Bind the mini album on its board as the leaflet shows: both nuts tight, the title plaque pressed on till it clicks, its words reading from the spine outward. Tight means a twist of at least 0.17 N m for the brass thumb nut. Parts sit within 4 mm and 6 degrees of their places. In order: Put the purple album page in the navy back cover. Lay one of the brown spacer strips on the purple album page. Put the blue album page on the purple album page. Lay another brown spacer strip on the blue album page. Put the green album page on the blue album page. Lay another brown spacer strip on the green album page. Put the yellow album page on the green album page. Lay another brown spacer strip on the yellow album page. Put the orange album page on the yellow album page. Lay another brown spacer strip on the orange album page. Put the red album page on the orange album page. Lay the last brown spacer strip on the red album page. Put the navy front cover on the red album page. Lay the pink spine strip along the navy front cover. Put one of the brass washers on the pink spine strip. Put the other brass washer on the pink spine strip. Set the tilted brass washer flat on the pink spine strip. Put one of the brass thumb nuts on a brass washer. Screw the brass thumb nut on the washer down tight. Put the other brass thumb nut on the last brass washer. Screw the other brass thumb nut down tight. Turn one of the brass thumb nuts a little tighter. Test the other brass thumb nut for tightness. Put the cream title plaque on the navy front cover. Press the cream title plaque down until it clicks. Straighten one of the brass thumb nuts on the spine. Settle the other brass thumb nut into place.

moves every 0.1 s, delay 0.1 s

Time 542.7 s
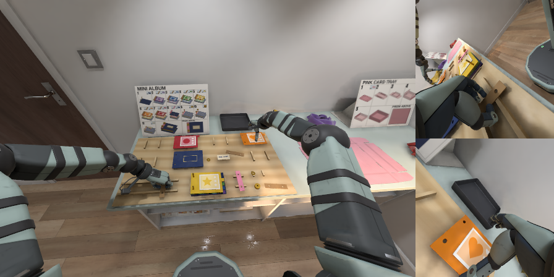C545 R566635398499600501492499600081t513477596i518603596m503603598r490603594e572559307 L453646320500600500400500494010t514478591i515447592m505463562r492466556e402545280

Li501503498m500500497r500500497
Lt501495498i501505498
Lm500500497r500500498
Lm500500497r500500498
Lt500496498r500500498
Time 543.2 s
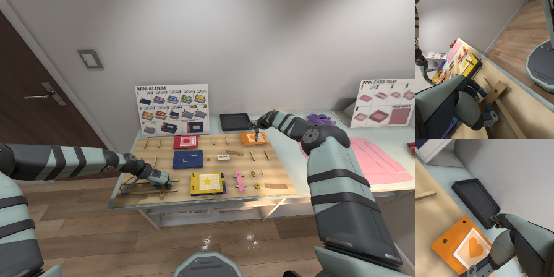C545 R566635398499600501492499600081t513477596i518603596m503603598r490603594e572559307 L453646320500600500400500494009t515477590i515447591m505463559r492466553e402545280

hold
Lm500500497r500500498
L500496499
L500490499
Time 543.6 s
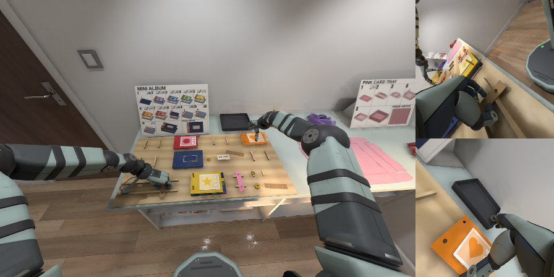C545 R566635398499600501492499600081t513477596i518603596m503603598r490603594e572559307 L453646320500600500400500494009t515477591i515447592m505463556r492466550e402545280

L501480499m500500498r500499498e497492493
L503473499
L512474500
L525479502498500500500
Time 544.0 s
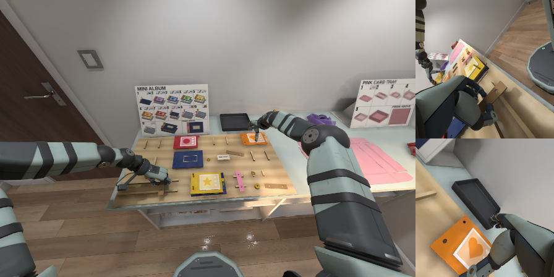C545 R566635398499600501492499600081t513477596i518603596m503603598r490603594e572559307 L454637320500600500400500494009t515477591i515447592m505463553r492465548e401541277

L538488504497500500500m500499499r500499499
R501500499500501500500 L547497505497499500500
L547501505497499500500
L542501504498499499500
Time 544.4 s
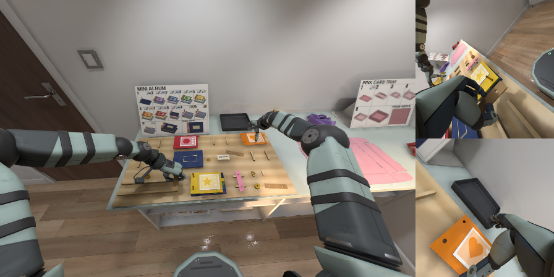C545 R566635398499600501493499600081t513477596i518603596m503603598r490603594e572559307 L471633322500600496400499493010t515477591i515447592m505462552r492464547e409539282

L532500502499500499500
L522500501499500499500
L515500501
L510500500
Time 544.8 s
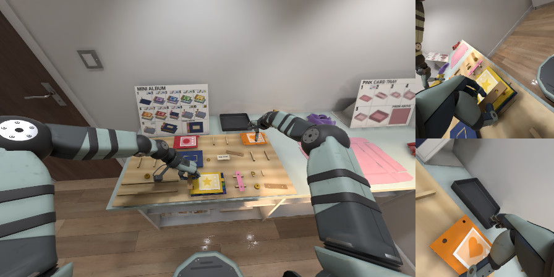C545 R566635398499600501493499600081t513477596i518603596m503603598r490603594e572559307 L484634323501600493400500493010t515477591i515447592m505462552r492464547e418540289

L506499500500500500500
L504499500
hold
L501500499
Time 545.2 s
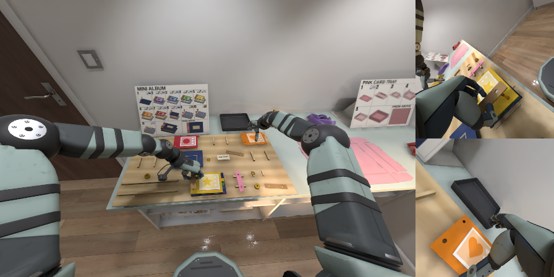C545 R566635398499600501493499600081t513477596i518603596m503603598r490603594e572559307 L487634323501600493400500493010t515477591i515446592m505462552r492464547e421541290

hold
hold
L500499499
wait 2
R499504498 L499500498
R498511498501500499500 L498500498500500501500
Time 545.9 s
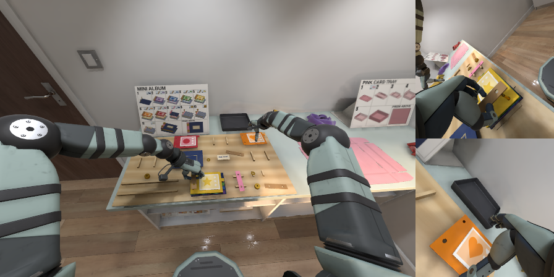C545 R566635398499600501493499600081t513477596i518603596m503603598r490603594e572559307 L487634323501600493400500493010t515477591i515446592m505462552r492464547e421541290

R497518498 L497501498
R498522498 L497501498500501501500
R499519498501499500500 L498502498
R500513498 L499502499
